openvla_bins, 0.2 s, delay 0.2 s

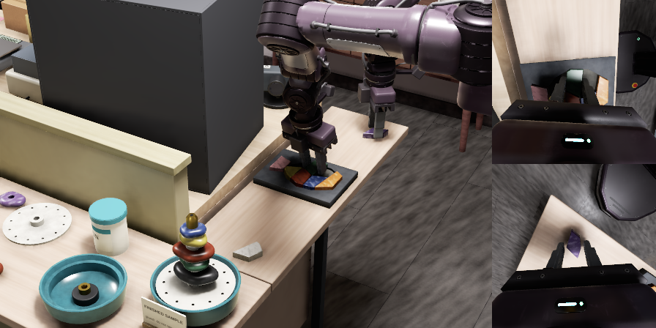R 303 -85 1920, 1 83 55, 13 54 -83, 38. L 148 2 1776, 17 71 68, 75 35 -56, 30. Base. Camera 1007, -1 -84 -55

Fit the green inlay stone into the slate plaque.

128 128 128 128 128 128 60 128 128 128 127 127 128 105 128 128 128
